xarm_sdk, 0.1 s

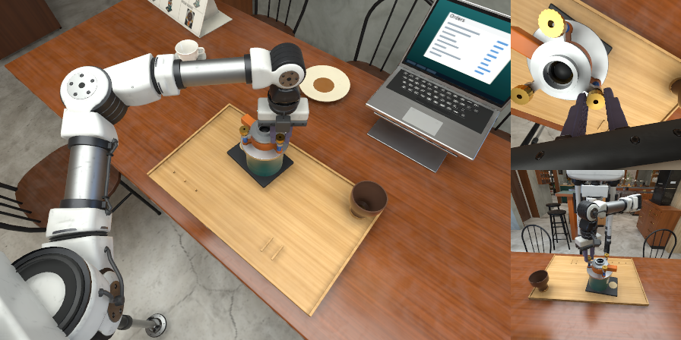R 763 -3 932, -1 0 -100, 62 -78 0, 24. Base. Camera 385 -250 1537, 38 34 -86, 64 -77 -2
arm.set_servo_cartesian([763.0, -3.0, 932.0, -179.7, 0.6, 38.5])
arm.set_gripper_position(184)
base.move(0.0, 0.0, 0.0)

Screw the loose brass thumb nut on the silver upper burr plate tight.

arm.set_servo_cartesian([764.1, -3.1, 932.0, -180.4, 0.3, 8.0])
arm.set_gripper_position(133)
